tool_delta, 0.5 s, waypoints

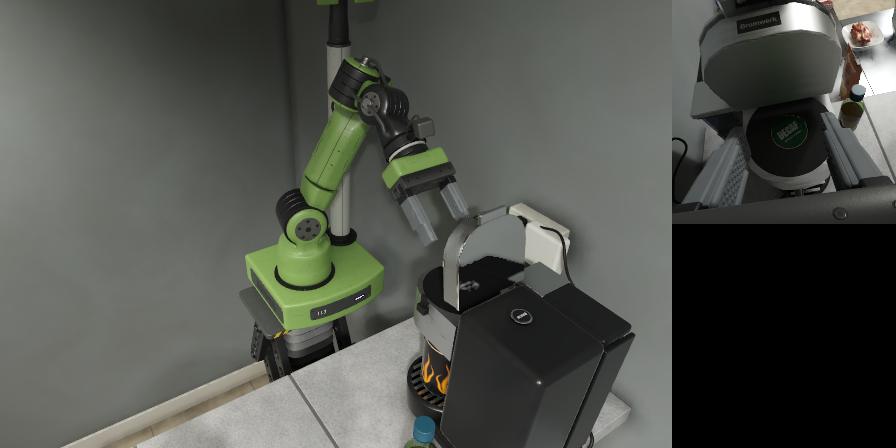R 160 433 636, 40 60 -69, -87 0 -49, 61. Camera 1897, -1 55 83, 100 1 0

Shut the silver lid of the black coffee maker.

R594500489500520500500
